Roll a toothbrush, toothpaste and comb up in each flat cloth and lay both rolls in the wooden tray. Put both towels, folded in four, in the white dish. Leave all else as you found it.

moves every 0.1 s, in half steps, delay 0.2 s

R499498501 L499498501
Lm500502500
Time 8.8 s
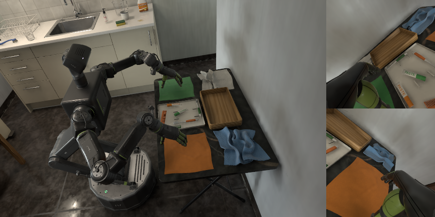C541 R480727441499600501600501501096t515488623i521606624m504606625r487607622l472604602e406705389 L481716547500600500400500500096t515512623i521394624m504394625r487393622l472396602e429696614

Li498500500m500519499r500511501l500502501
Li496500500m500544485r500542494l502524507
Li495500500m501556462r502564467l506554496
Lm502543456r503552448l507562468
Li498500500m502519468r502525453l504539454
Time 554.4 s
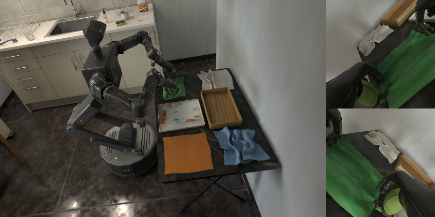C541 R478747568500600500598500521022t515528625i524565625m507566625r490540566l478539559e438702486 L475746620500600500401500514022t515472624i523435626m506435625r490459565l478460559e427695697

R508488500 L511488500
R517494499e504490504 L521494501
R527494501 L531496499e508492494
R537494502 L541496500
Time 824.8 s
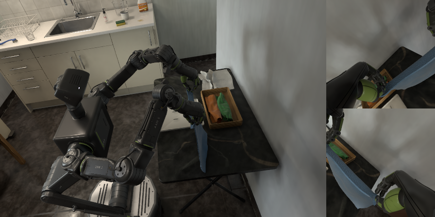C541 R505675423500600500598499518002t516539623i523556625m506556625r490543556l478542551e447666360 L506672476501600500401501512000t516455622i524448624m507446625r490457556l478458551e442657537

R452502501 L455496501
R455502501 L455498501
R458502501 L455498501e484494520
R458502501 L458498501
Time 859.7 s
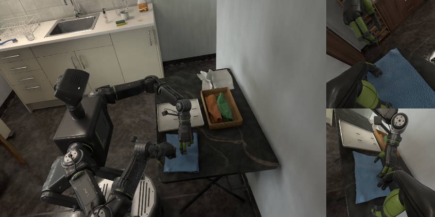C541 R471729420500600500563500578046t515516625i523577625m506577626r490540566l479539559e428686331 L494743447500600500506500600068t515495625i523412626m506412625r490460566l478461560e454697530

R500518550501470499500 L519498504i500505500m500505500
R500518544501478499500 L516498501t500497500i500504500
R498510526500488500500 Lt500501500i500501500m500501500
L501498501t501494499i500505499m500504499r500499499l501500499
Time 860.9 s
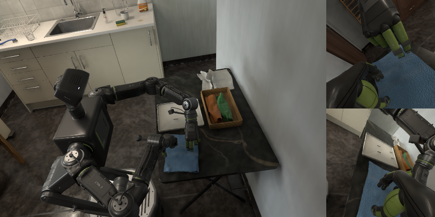C541 R472737439500600500532500595046t515516625i523577625m506577626r490540566l479539559e442691344 L502743447500600500507500600046t515483624i523423626m506423625r490460566l479461560e455697525

R500524533500480500500 L507504496500502500500
R499522524501480499500 L503504497
R498522520501482499500 L501506499500502497500
R499522516500488500500 L501510499
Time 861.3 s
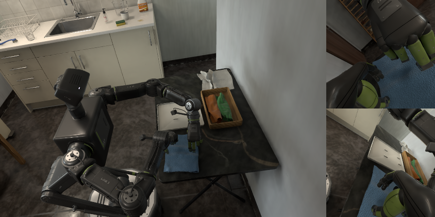C541 R472743447500600500517500599046t515516625i523577625m506577626r490540566l479539559e446695351 L504744446499600500508500600046t515484624i523423626m506423625r490460566l479461560e456698522

R499524510 L500514500
R497524506 L499518501
R499520504 L497520500
R499516504 L497516500
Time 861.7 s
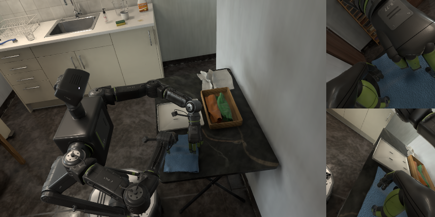C541 R472748449499600500509500600046t515516625i523577625m506577626r490540566l479539559e447699354 L505747446501600500509500600046t515484624i523423626m506423625r490460566l479461560e456700521

R499514501e500502500 L497512500
R499510499 L497508500
R499506499 L497506500
L499506501
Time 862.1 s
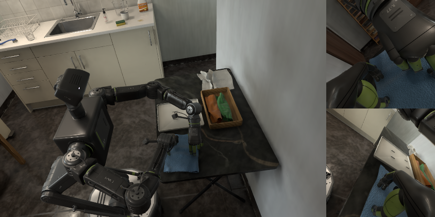C541 R472752450500600500510500600046t515516625i523577625m506577625r490540566l479539559e447700354 L505751446501600500509500600046t515484624i523423626m506423625r490460566l479461560e456702521

hold
Rt501501500
hold
Rt501505500i500497500m500496500 Lt500496500i500504500m500503500
Ri500495500m500495500 Lt500495500i500505500m500505500
Rt500505500m500495500 Lt500495500
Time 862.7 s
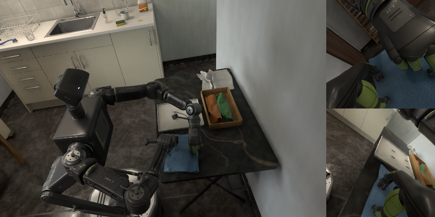C541 R472752450500600500510500600045t515517624i523577625m506577625r490540566l479539559e447700354 L505751446501600499509500600045t515484624i523423626m506423625r490460566l479461560e456702521

Rt500504500i500498500m500498500 Lt500495500m500502500r500500499l500500499
Rt500511498i500496499m500496499r500500498l500501498 Lt501489498i500505499m500504499r500500497l500500497
Rt501517497i499493499m500493498r500500497l501500497 Lt501483496i499508498m500507498
Rt501514497 Lt501486497r500500497
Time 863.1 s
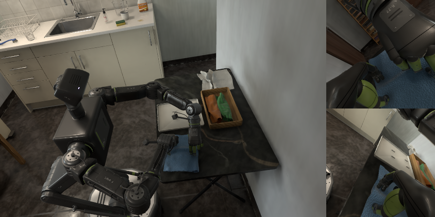C541 R472752450500600500510500600036t515522624i523573625m506573625r490540566l479539559e447700354 L505751446501600499509500600036t515478624i524428625m506427625r490460565l479461559e456702521

Rt501506499i500496500r500500497l501501498 Lt500494499i500504500m500504500r500500497l501500498
Rt500502500i500497500m500497500r500500497l501500498 Li500502500l501500498
Rt500506498i500495499m500495499l500500498 Lt500494499i500505500m500504500r499500497l500500498
R497502500t501508498i500494499m500495499r500500497l500500498 Lt501493498i500506499m500505499r499500497l500500498
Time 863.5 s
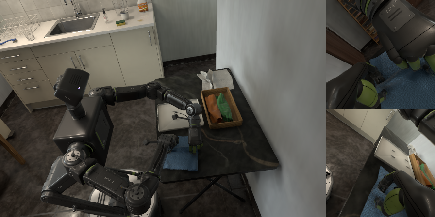C541 R472753450500600500510500600018t516534622i523567625m506566624r490540562l479540556e447700354 L505751446501600500509500600019t516467622i523434624m506433624r491460562l479460556e456702521

Ri500494499m500495499l500500498 Lt501492498i500506499m500506499l500500498
Rr500501497l500501498 Li500505499r500499497l500499498
Rt501507498i500495499m500496499l500501498 Lt500493498i499505499m499505499l500499498
Rm500496499r500501498 Lt500493498l500499498
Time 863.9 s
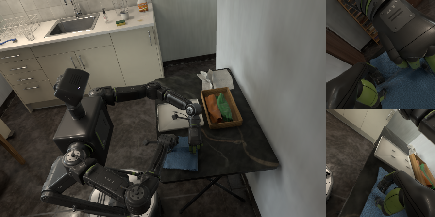C541 R472753450500600500510500600012t516536622i523564624m506563623r490540559l479540553e447700354 L505751446501600500509500600013t516464622i523437624m507436624r490460559l479460553e456702521

Rt501508498i499495499m500495499r500501498l500501499 Lt500492498i499505499m500505498r500499499
Rl500501499 L499502501r500499499l500499499
Ri499495499r499501499 Li500505499m500505499l500499499
Rt500509498r499501499 Lt500492498r500499499
Ri500494499m500495499 Lm499505499r500499499
Rr500501499 Lt500491498i499505499m500506499
Rt501510497m500494499 Lt500491497i499506499m500506498
Ri499493498
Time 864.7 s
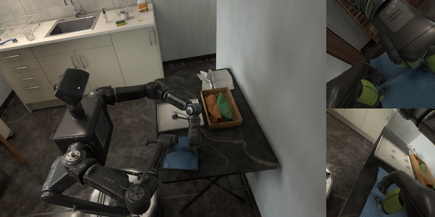C541 R472753450500600500510500600010t516536623i524562625m507561625r490543556l478542551e447700354 L505751446501600500509500600010t516463623i523439625m506438625r490458556l478458551e456702521

Rt500511496m499494498 Lt500490497m500507498
R497502500 Li500506498
Rm499493497
Li499506498
Lt500489496i499506498
R497498500m500494498 L499500501m499506497
R497492500 L499494501
R497486500 L499486501
R497480500 L499480501t500490497
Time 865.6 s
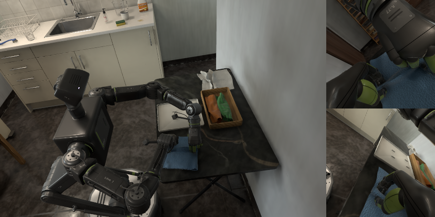C541 R472752450500600500510500600010t516537623i523561625m506561625r490543556l478542551e447700354 L505751446500600500509500600008t517463623i523440625m506439624r490458556l478458551e456702521

R497476500 L499476501
R497474500 L499474501
R499474501t500510497 L500474500
R499472501 L500472500
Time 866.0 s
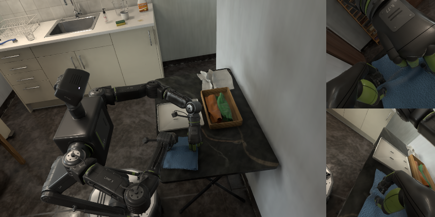C541 R472748450500600500510500600009t516537623i523561625m506561625r490543556l478542551e448698354 L505747446501600500509500600007t517462623i523440625m506440624r490458556l478458551e456700522

R496470502 L499470499m500506498e503482497
R496470502m500493497 L497468500e504480496
R497468500 L499468501e503482497
R497466500 L500468503i499507498e503484497
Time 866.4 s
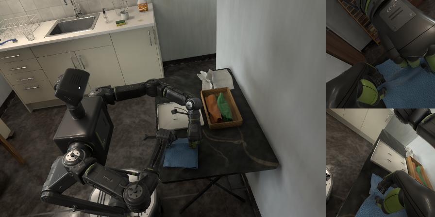C541 R472742450500600500510500600009t516537623i523561625m506561625r490543556l478542551e448695354 L505741446501600500509500600007t517462623i523440625m506440624r490458556l478458551e456696522

R496472502 L500472503t499490497e504484496
Rt500511496e501488501 L500480500e503492494
R496494502 Le501500496
R499496501
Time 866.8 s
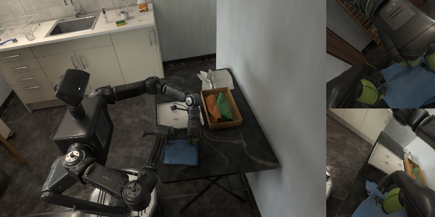C541 R472737450500600500510500600009t516537623i523561625m506561625r490543556l478542551e448692354 L505735446500600500509500600007t517462623i524440625m506440624r490458556l478458551e456693521

hold
Lm499506498
Lt499490496
R497492500500498500500 L499490501i499508498
R499476499500496500500 L500476503500498500500
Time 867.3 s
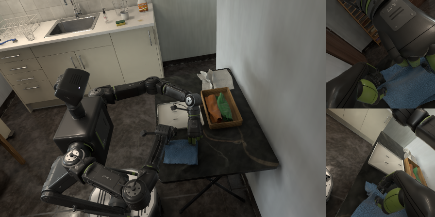C541 R472736450500600500510500600009t516537623i523561625m506561625r490543556l478542551e448691354 L505735446500600500509500600007t517462623i524440625m506440625r490458556l478458551e456693521

R500464497501496499500 L502464504500496500500
R499460499500496500500 L502458504500494500500t499489496m500506497
R498460496499494499500 L502458504500494500500
R499458499500494500500 L502458507500494500500
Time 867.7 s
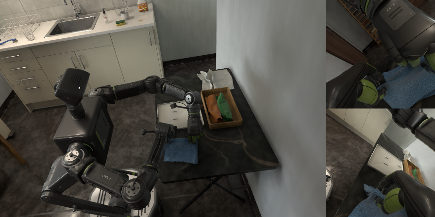C541 R472731450500600500507500600009t516537623i523561625m506561625r490543556l478542551e448689354 L505730447500600500507500600006t517462623i524441625m506441625r490458556l478458551e456690522

R500460497500496500500 L502458507500494500500
R500460497500496500500 L502458504500496500500
R497460497500494500500 L502458504500496500500
R497458497500494500500 L502458504500494500500
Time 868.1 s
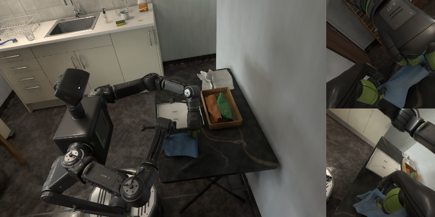C541 R473723449500600500504500600009t516537623i523561625m506561625r490543556l478542551e448686355 L506722448500600500503500600006t517462623i524441625m506441624r490458556l478458551e456686522

R499466499500496500500 L502464504500494500500e497476500
R499480499 L500480503
hold
hold
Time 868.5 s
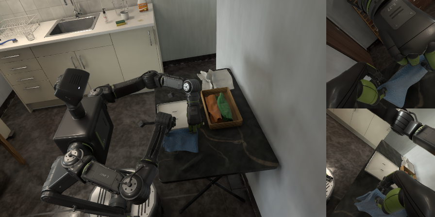C541 R473715448500600500500500600009t515537623i523561625m506561625r490543556l478542551e448683355 L506714448500600500500500600006t517462623i524441625m506441624r490458556l478458551e456682522

hold
hold
hold
hold
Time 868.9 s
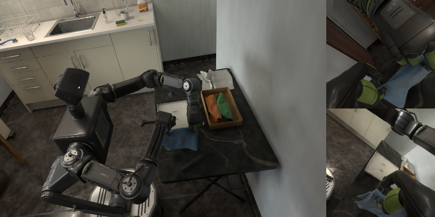C541 R473715448500600500500500600009t515537623i523561625m506561625r490543556l478542551e448683355 L506714448500600500500500600006t517462623i524441625m506441624r490458556l478458551e456682522

hold
hold
hold
hold
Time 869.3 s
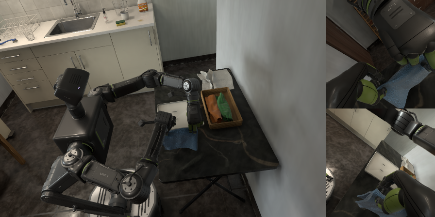C541 R473715448500600500500500600009t515537623i523561625m506561625r490543556l478542551e448683355 L506714448500600500500500600006t517462623i524441625m506441624r490458556l478458551e456682522

hold
hold
hold
hold
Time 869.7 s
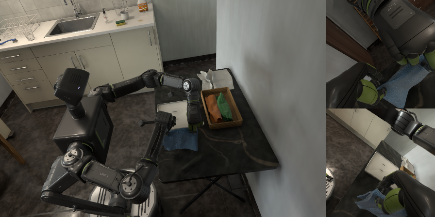C541 R473715448500600500500500600009t515537623i523561625m506561625r490543556l478542551e448683355 L506714448500600500500500600006t517462623i524441625m506441624r490458556l478458551e456682522

hold
hold
hold
hold
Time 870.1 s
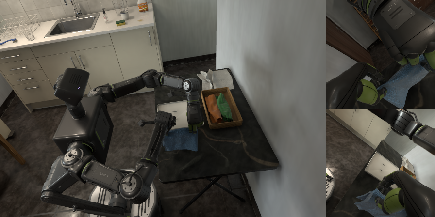C541 R473715448500600500500500600009t515537623i523561625m506561625r490543556l478542551e448683355 L506714448500600500500500600006t517462623i524441625m506441624r490458556l478458551e456682522

B500501500
B500508500
B500519500
B500530500
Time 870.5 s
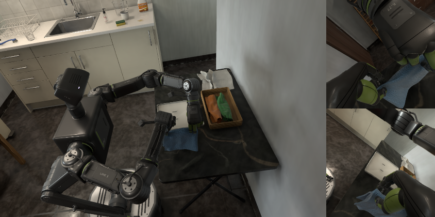C541 R473715448500600500500500600009t515537623i523561625m506561625r490543556l478542551e448683357 L506714448500600500500500600006t517462623i524441625m506441624r490458556l478458551e456682523

B500541500
B500550500
B500556500
B500561500
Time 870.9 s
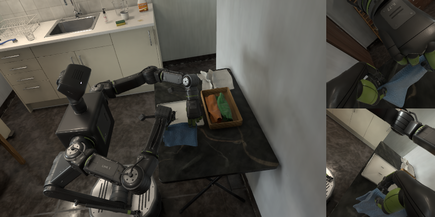C541 R473715463500600500500500600009t515537623i523561625m506561625r490543556l478542551e449683374 L506714463500600500500500600006t517462623i524441625m506441624r490458556l478458551e456682540

B500563500
B500564501
B500562501
B500558500
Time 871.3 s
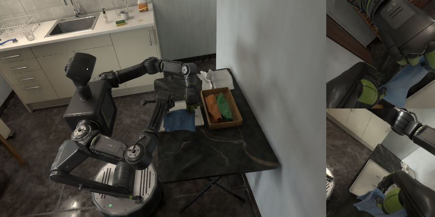C541 R473715490500600500500500600009t515537623i523561625m506561625r490543556l478542551e448683401 L506714490500600500500500600006t517462623i524441625m506441624r490458556l478458551e456682568

B500552500
R497500497 B500543500
B500534500
B500523500
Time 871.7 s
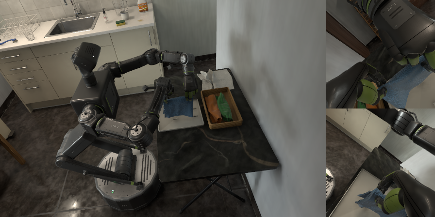C541 R473715516500600500500500600009t515537623i523561625m506561625r490543556l478542551e448683424 L506714516500600500500500600006t517462623i524441625m506441624r490458556l478458551e456682591

B500512500
hold
hold
hold
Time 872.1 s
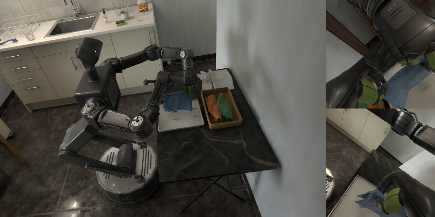C541 R473715524500600500500500600009t515537623i523561625m506561625r490543556l478542551e448683430 L506714524500600500500500600006t517462623i524441625m506441624r490458556l478458551e456682597

hold
hold
hold
hold
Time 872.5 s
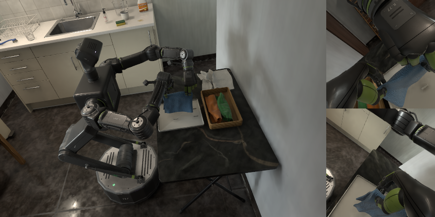C541 R473715523500600500500500600009t515537623i523561625m506561625r490543556l478542551e448683430 L506714523500600500500500600006t517462623i524441625m506441624r490458556l478458551e456682597

R497498500 L497498500
hold
hold
hold
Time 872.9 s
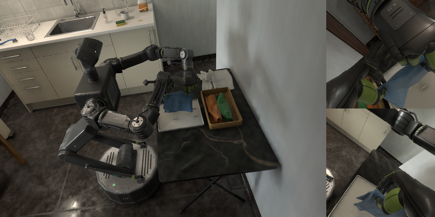C541 R473715523500600500500500600009t515537623i523561625m506561625r490543556l478542551e448683430 L506714523500600500500500600006t517462623i524441625m506441624r490458556l478458551e456682597

hold
hold
hold
hold
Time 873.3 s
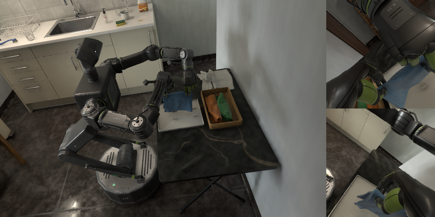C541 R473715523500600500500500600009t515537623i523561625m506561625r490543556l478542551e448683430 L506714523500600500500500600006t517462623i524441625m506441624r490458556l478458551e456682597

hold
hold
hold
hold
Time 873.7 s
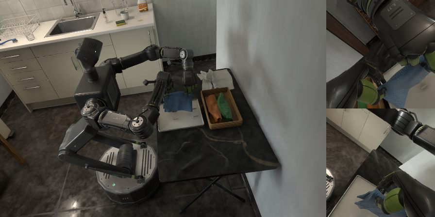C541 R473715523500600500500500600009t515537623i523561625m506561625r490543556l478542551e448683430 L506714523500600500500500600006t517462623i524441625m506441624r490458556l478458551e456682597

hold
hold
hold
hold
